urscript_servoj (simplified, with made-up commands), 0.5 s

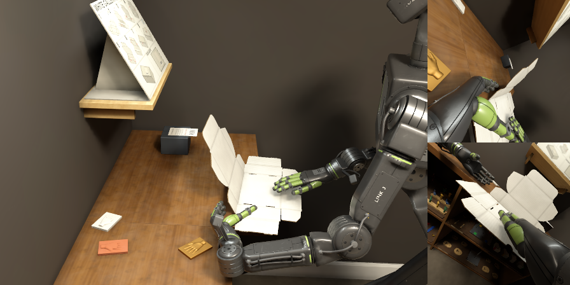R joints -27 14 -35 125 -26 -44 26, 289 -40 784, 28 10 -95, 90 31 30, 28, tips 56 104 74, 27 143 97, 5 150 105, -17 144 97, -40 123 85. L joints 17 21 7 58 106 -88 9, 457 209 877, -28 -94 17, -90 32 30, 96, tips 15 12 123, 21 -106 124, 4 -106 126, -13 -107 122, -28 -104 102. Torso joints 458. Base. Camera 205 1295 1593, 26 -87 -42, -95 -30 3
right: servoj([-0.4786, 0.2423, -0.6140, 2.1861, -0.4520, -0.7689, 0.4514])
right: rq_move(181)
right: set_thumb([0.056, 0.104, 0.074])
right: set_index([0.027, 0.143, 0.097])
right: set_middle([0.005, 0.150, 0.105])
right: set_ring([-0.017, 0.144, 0.097])
right: set_little([-0.040, 0.123, 0.085])
left: servoj([0.2917, 0.3673, 0.1227, 1.0154, 1.8430, -1.5365, 0.1583])
left: rq_move(0)
left: set_thumb([0.015, 0.012, 0.123])
left: set_index([0.021, -0.106, 0.124])
left: set_middle([0.004, -0.106, 0.126])
left: set_ring([-0.013, -0.107, 0.122])
left: set_little([-0.028, -0.104, 0.102])
set_torso([0.458])
set_base([0.000, 0.000, 0.0000])

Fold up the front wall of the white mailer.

right: servoj([-0.8654, 0.3494, -0.4362, 2.2609, -0.6366, -0.4359, 0.6076])
right: rq_move(178)
right: set_thumb([0.056, 0.104, 0.075])
right: set_index([0.027, 0.143, 0.098])
right: set_middle([0.005, 0.153, 0.103])
right: set_ring([-0.018, 0.145, 0.098])
left: servoj([0.1598, 0.4532, 0.0527, 1.4346, 1.6651, -1.5775, -0.2612])
left: set_middle([0.004, -0.105, 0.126])
set_base([0.000, 0.000, -0.0001])
